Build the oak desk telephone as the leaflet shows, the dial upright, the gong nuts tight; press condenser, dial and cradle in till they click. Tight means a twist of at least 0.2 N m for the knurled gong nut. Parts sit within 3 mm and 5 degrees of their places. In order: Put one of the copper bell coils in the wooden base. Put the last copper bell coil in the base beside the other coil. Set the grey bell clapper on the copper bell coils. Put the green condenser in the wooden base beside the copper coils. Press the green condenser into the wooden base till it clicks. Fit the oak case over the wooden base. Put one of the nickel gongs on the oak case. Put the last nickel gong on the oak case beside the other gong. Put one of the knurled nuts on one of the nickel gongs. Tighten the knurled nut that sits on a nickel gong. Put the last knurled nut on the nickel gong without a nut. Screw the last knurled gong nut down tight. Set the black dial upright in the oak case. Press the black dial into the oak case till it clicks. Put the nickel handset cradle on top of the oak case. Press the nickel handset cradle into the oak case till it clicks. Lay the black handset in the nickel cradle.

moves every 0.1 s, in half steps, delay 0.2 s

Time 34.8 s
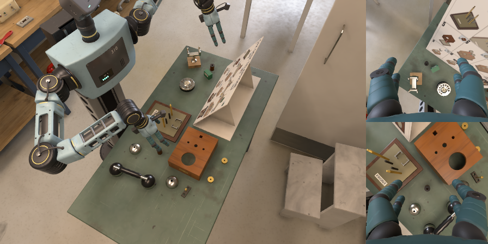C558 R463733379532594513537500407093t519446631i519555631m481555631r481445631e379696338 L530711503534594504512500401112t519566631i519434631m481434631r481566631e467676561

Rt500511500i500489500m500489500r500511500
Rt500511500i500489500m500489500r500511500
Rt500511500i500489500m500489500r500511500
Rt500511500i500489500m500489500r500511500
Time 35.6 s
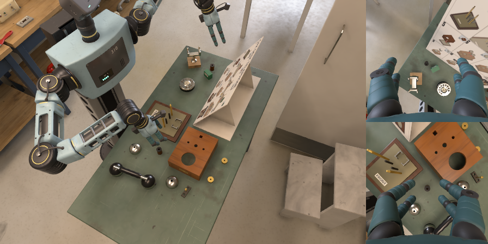C558 R463733379532594513537500407043t519471631i519530632m481530632r481470632e379696338 L530711503534594504512500401112t519566631i519434631m481434631r481566631e467676561

R496514501t500501500i500498500m500498500r500502500
R498532501i500499500m500499500r500501500
R498556501
R498576499
R498590499
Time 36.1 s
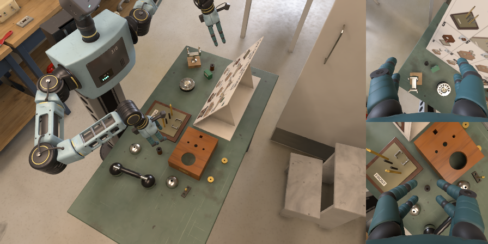C558 R463735379531594513537500407037t519474631i519527631m481527631r481473631e378697338 L530711503534594504512500401112t519566631i519434631m481434631r481566631e467676561

R498596499
R498596501
R498590501499498498500
R496576501
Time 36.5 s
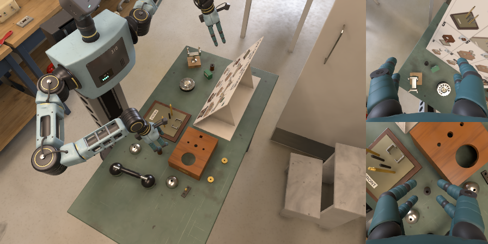C558 R463748379531594513537500407038t519473631i519527631m481527631r481473631e377702339 L530711503534594504512500401112t519566631i519434631m481434631r481566631e467676561

R496556501
R496534499
R498516499
hold
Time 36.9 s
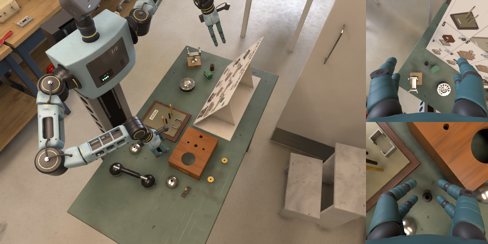C558 R463761379532594513538500407038t519473631i519527631m481527631r481473631e376707340 L530711503534594504512500401112t519566631i519434631m481434631r481566631e467676561

hold
hold
Rm500494500r500506500
Rm500493500r500507500
Rm500491498r500509498
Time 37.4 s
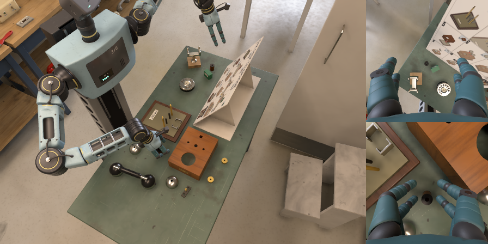C558 R463763379532594513538500407038t519473631i519527631m481527631r481473631e376708340 L530711503534594504512500401112t519566631i519434631m481434631r481566631e467676561

Rm500491498r500509498
Rm500491497r500509497
Rm500491497r500509497
Rm500491497r500509497
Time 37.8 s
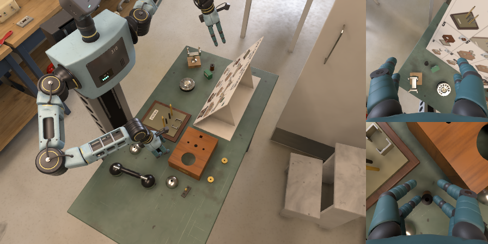C558 R463763379532594513538500407038t519473631i519527631m481519630r481481630e376708340 L530711503534594504512500401112t519566631i519434631m481434631r481566631e467676561

hold
hold
R498486499 L496510501t500488500i500512500m500512500r500488500
R498468501 L496526501
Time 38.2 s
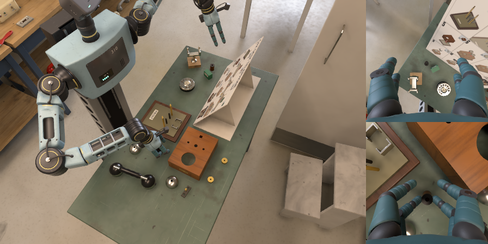C558 R463763379532594513538500407038t519473631i519527631m481518629r481482629e376708340 L530711503534594504512500401112t519566631i519434631m481434631r481566631e467676561

R497438503 L496556501t500489500i500511500m500511500r500489500
R498412508 L496582501t500489499i500510499m500510499r500490499
R501388517500498500500 L496606501t500489500i500511500m500511500r500489500
R505378531500496500500 L496620501t500489500i500511500m500511500r500489500
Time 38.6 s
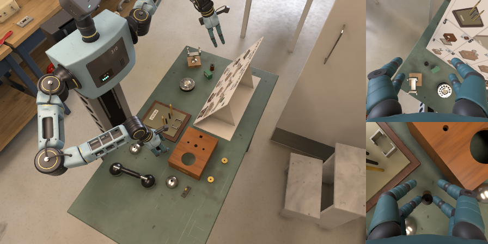C558 R463758380532594513538500407038t519473631i519527631m481518629r481482629e376707340 L530716503534594504512500401091t519553631i519446631m481446631r481554631e466676561

R510378551502494501500 L496626501t500488500i500512500m500512500r500488500e507502496
R514388571500490500500 L496626501t500488500i500511500m500511500r500489500e514506496
R520414594500488500500 L496616501t500488500i500511500m500511500r500489500
R524440614500486500500 L496600501t500490500i500512500m500512500r500488500
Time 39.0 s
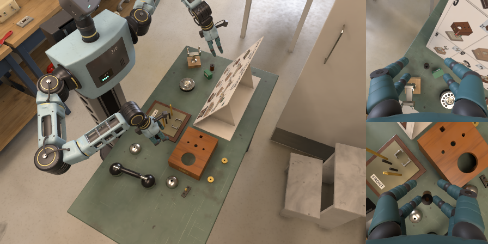C558 R464739385532594513539500408038t519473631i519527631m481518629r481482629e380701339 L530735503534594504512500401064t519539631i519459631m481459631r481541631e465674561

R527466627500484500500 L496576501t500495500i500510500m500510500r500490500
R527488631500484500500 L496552501t500496500i500505500m500505500r500495500
R527514627500484500500 L496530501i500503499m500503499r500497499
R524540616502486501500 Lt500492498i500510497m500510497r500490497
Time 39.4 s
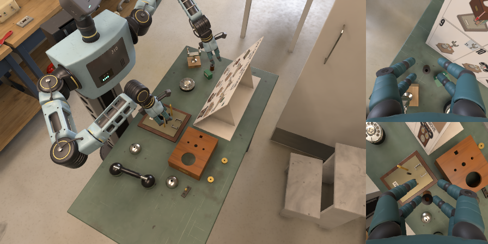C558 R469730402531594515546499411038t519473631i519527631m481518629r481482629e395697343 L530751503534594504512500401041t519528631i519471631m481471631r481529631e468676560

R515562590502488501500 Lt500499500i500502500m500502500r500498500
R509574561502492499500 Lt500501500
R503568532
R500552515
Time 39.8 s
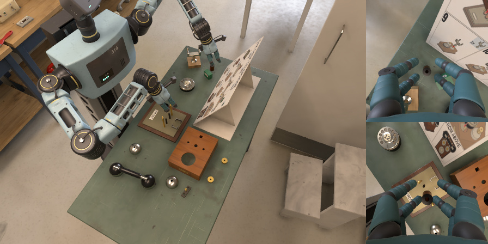C558 R473736420529594517553500415038t519473631i519527631m481518629r481482629e409698351 L529753503534594504512500401031t519523631i519476630m481476630r481524630e469676560

R497532503
L498498499
hold
hold
